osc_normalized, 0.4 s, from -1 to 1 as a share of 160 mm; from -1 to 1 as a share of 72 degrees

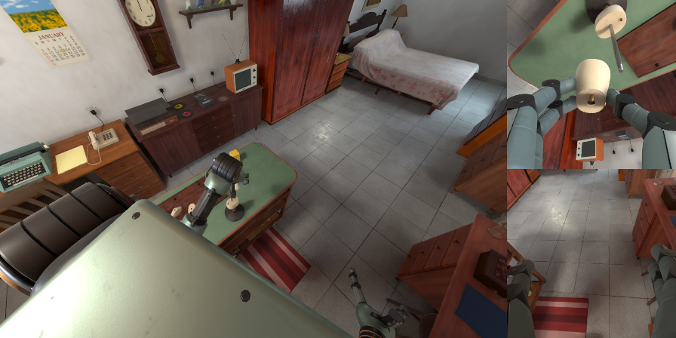R 329 -298 244, 85 -18 -50, -23 -97 -3, 126, tips 0 -75 146, 12 74 147, -12 74 147. L 433 292 308, 37 22 -90, -51 86 0, 28, tips 0 23 145, 12 -23 147, -12 -21 146. Base. Head 30 52. Camera 116 13 907, 53 32 -78, 50 -87 -1

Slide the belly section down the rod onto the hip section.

[0.000, 0.000, 0.000, 0.000, 0.000, 0.000, -1.00, 0.000, 0.000, 0.000, 0.000, 0.000, 0.000, 0.000, 0.000, 0.000, -0.025, 0.023, 0.002, 0.000, 0.002, -0.093, 0.79, 0.000, 0.000, 0.000, 0.000, 0.000, 0.000, 0.000, 0.000, 0.000, 0.000, 0.000, 0.000, 0.000, 0.000]
